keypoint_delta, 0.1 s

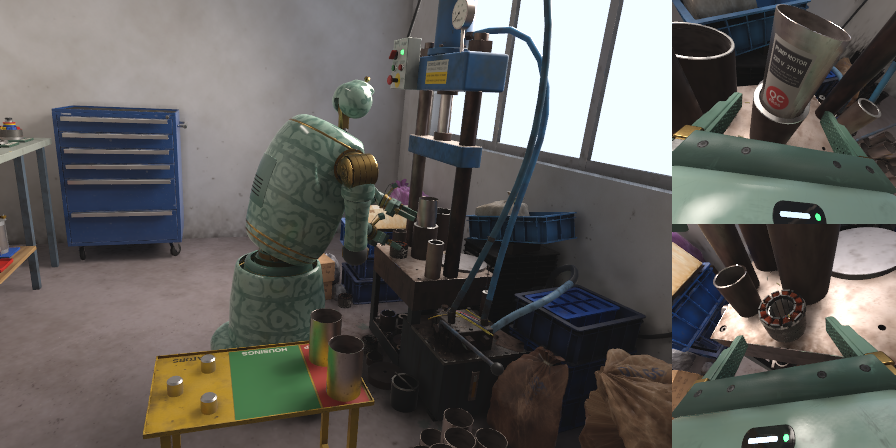R 264 622 1880, 71 51 49, 58 0 -82, 110. L 368 508 1942, 90 34 -26, -26 -7 -96, 110. Base. Camera 1141, 1 28 96, 100 -5 0

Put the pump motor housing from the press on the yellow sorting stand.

R500500500497499504502499496 L490464497507495503505482504 B500500500
